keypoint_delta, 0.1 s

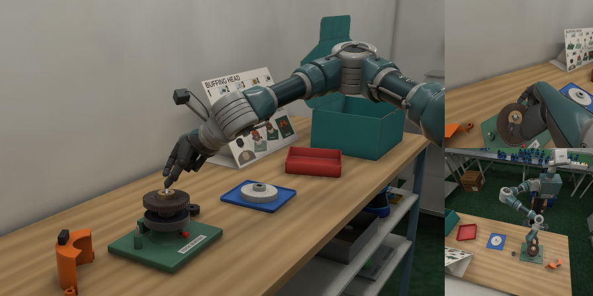R -111 377 1014, -54 83 -10, -17 1 99, 30, tips 15 16 124, 15 77 125, 7 44 74, -10 40 66, -21 39 59. Base. Camera 538, 0 29 96, 100 -1 0

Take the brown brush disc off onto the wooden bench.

R502509499497497495496497504t500500500i500500500m500500500r500500499l500500500 B500500500
